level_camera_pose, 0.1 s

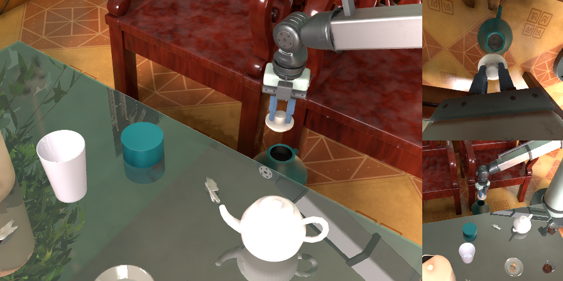R 183 794 929, 0 100 0, 98 0 -21, 27. Camera 1225, 2 69 73, 100 -3 0
R546699482500600500598500479027

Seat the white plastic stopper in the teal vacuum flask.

R547709482500600500598500481000
